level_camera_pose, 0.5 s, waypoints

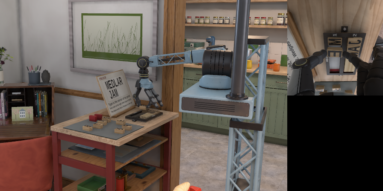R 9 551 2294, 1 100 -2, 83 -2 -56, 47, tips 0 -37 176, 30 116 164, 0 33 178, -30 119 162. Base. Camera 616, 0 21 98, 100 -1 0
R502638824501600498583498444047t500500500i500500500m500500500r500500500 B500500500

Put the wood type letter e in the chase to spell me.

R502638824502600499584498446032t500502500m500497499r500502499
